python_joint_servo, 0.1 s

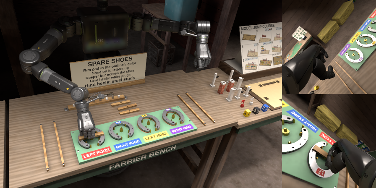R joints 71 46 -92 89 44 -50 60, 564 -240 39, 1 0 -100, 100 1 1, 0, tips 17 37 106, 20 50 106, 7 43 74, -10 40 66, -21 39 60. L joints 81 65 -60 91 84 -75 4, 522 366 302, 0 -1 -100, -94 34 0, 19, tips 17 -23 106, 17 -71 108, 6 -44 74, -10 -40 66, -22 -39 59. Torso joints 379. Base. Camera 1396 -404 920, -72 37 -59, 40 91 7
right.servo_j([1.240, 0.806, -1.606, 1.547, 0.763, -0.879, 1.052])
right.gripper.move(0.000)
right.move_thumb(0.017, 0.037, 0.106)
right.move_index(0.020, 0.050, 0.106)
right.move_middle(0.007, 0.043, 0.074)
right.move_ring(-0.010, 0.040, 0.066)
right.move_little(-0.021, 0.039, 0.060)
left.servo_j([1.413, 1.137, -1.043, 1.591, 1.461, -1.306, 0.076])
left.gripper.move(0.019)
left.move_thumb(0.017, -0.023, 0.106)
left.move_index(0.017, -0.071, 0.108)
left.move_middle(0.006, -0.044, 0.074)
left.move_ring(-0.010, -0.040, 0.066)
left.move_little(-0.022, -0.039, 0.059)
torso.move(0.379)
base.move(0.000, 0.000, 0.000)

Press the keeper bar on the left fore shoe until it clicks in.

right.servo_j([1.208, 0.791, -1.613, 1.519, 0.739, -0.855, 1.062])
right.move_thumb(0.017, 0.040, 0.106)
right.move_index(0.020, 0.050, 0.107)
right.move_ring(-0.010, 0.040, 0.065)
left.servo_j([1.414, 1.131, -1.044, 1.583, 1.460, -1.307, 0.073])
left.move_thumb(0.016, -0.023, 0.107)
left.move_ring(-0.010, -0.040, 0.065)
left.move_little(-0.021, -0.039, 0.059)
